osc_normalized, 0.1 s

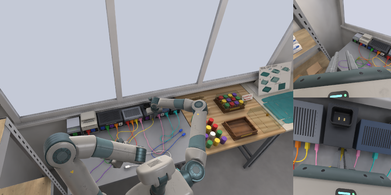R 697 -361 45, 20 -4 -98, -17 -98 0, 12. L 363 154 404, 65 51 -57, 62 -79 0, 30. Base. Camera -182 211 1348, 61 -35 -71, -47 -88 3

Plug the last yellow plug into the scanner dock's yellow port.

[-0.026, 0.005, -0.002, 0.000, 0.000, 0.000, 1.00, 0.002, 0.001, -0.001, 0.000, 0.000, 0.000, 0.53, 0.000, 0.000, 0.000]
